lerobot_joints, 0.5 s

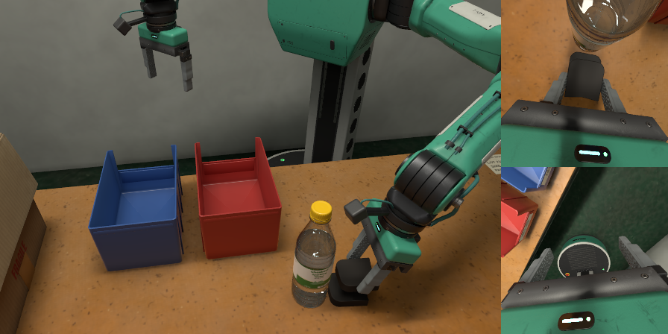R joints 97 30 -85 92 -84 98 -118, 615 -116 218, 0 0 -100, 0 -100 0, 110. L joints 89 52 -100 65 106 -66 -40, 736 444 59, 19 -24 -95, -76 -65 1, 56. Torso joints 531. Camera 1179 539 607, -63 -47 -61, -59 81 -1
{"right_j1.pos": 96.9, "right_j2.pos": 30.0, "right_j3.pos": -85.3, "right_j4.pos": 91.8, "right_j5.pos": -83.8, "right_j6.pos": 97.9, "right_j7.pos": -117.5, "right_grip.pos": 100, "left_j1.pos": 88.9, "left_j2.pos": 52.2, "left_j3.pos": -99.8, "left_j4.pos": 65.1, "left_j5.pos": 106.0, "left_j6.pos": -66.0, "left_j7.pos": -40.4, "left_grip.pos": 51, "t1.pos": 531.4}

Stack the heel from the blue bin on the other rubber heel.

{"right_j1.pos": 96.9, "right_j2.pos": 30.0, "right_j3.pos": -85.3, "right_j4.pos": 91.8, "right_j5.pos": -83.8, "right_j6.pos": 97.8, "right_j7.pos": -117.5, "right_grip.pos": 100, "left_j1.pos": 89.5, "left_j2.pos": 51.5, "left_j3.pos": -101.2, "left_j4.pos": 64.6, "left_j5.pos": 106.9, "left_j6.pos": -65.4, "left_j7.pos": -40.6, "left_grip.pos": 30, "t1.pos": 532.0}
